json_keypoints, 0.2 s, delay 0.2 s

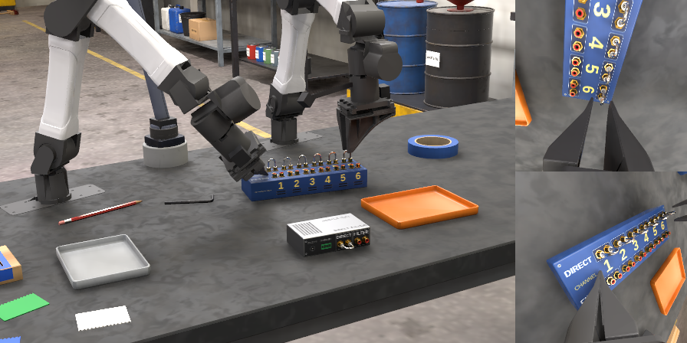R 333 20 51, 17 62 -76, 43 65 63, 0. L 381 199 75, 2 7 -100, -92 38 1, 21. Camera 1482 -882 517, -75 58 -30, 62 78 -3
{"right": {"points": [312.2, -55.0, 142.5, 328.5, 13.5, 44.8, 337.1, 26.4, 57.3]}, "left": {"points": [378.4, 190.4, 194.6, 362.2, 206.9, 75.1, 400.4, 191.0, 74.9]}}

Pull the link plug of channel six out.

{"right": {"points": [312.2, -54.8, 142.7, 328.4, 13.4, 44.8, 337.1, 26.4, 57.3]}, "left": {"points": [377.9, 190.5, 185.2, 365.1, 205.7, 65.6, 397.1, 192.4, 65.5]}}
